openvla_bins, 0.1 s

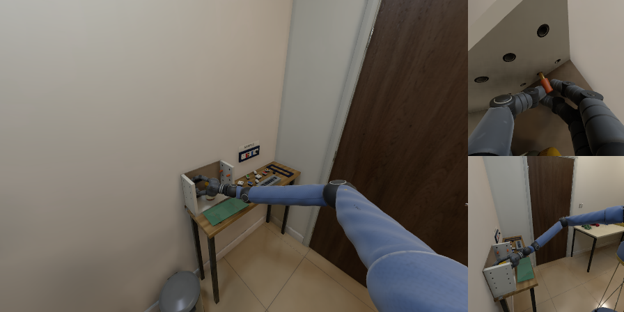R -253 177 987, -95 -10 30, 17 -96 21, 0, tips 0 -11 175, 15 16 179, -15 0 174. Base. Camera 735, 0 -91 -42

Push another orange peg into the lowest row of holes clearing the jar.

128 129 129 128 128 128 0 128 128 128 128 128 128 128 128 128 128 128 128
